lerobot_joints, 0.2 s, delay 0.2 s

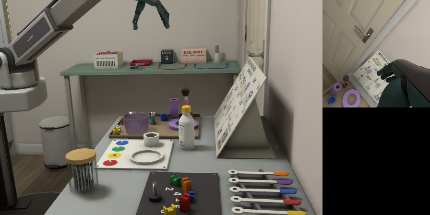R joints 37 119 221 21 -88 -32, 651 -355 389, 0 0 -100, 100 0 0, 93, tips 15 -10 122, 21 103 119, 4 105 123, -13 105 119, -28 101 98. Torso joints 595. Base. Camera 552 -1717 466, 9 96 -28, 99 -10 -4
{"j1.pos": 36.9, "j2.pos": 118.8, "j3.pos": 220.8, "j4.pos": 21.2, "j5.pos": -87.8, "j6.pos": -31.8, "grip.pos": 100, "thumb_x.pos": 14.9, "thumb_y.pos": -9.7, "thumb_z.pos": 122.0, "index_x.pos": 21.3, "index_y.pos": 103.4, "index_z.pos": 119.1, "middle_x.pos": 4.0, "middle_y.pos": 105.1, "middle_z.pos": 122.9, "ring_x.pos": -12.5, "ring_y.pos": 105.4, "ring_z.pos": 119.5, "little_x.pos": -28.4, "little_y.pos": 101.5, "little_z.pos": 98.4, "t1.pos": 594.7, "forward.pos": 0.0, "left.pos": 0.0, "turn_left.pos": 0.0}

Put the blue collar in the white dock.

{"j1.pos": 36.9, "j2.pos": 118.7, "j3.pos": 221.1, "j4.pos": 21.2, "j5.pos": -87.8, "j6.pos": -31.8, "grip.pos": 100, "thumb_x.pos": 14.8, "thumb_y.pos": -9.7, "thumb_z.pos": 122.0, "index_x.pos": 21.3, "index_y.pos": 103.4, "index_z.pos": 119.1, "middle_x.pos": 3.9, "middle_y.pos": 105.1, "middle_z.pos": 122.9, "ring_x.pos": -12.6, "ring_y.pos": 105.3, "ring_z.pos": 119.5, "little_x.pos": -28.4, "little_y.pos": 101.5, "little_z.pos": 98.4, "t1.pos": 594.7, "forward.pos": -11.0, "left.pos": -18.3, "turn_left.pos": 2.2}
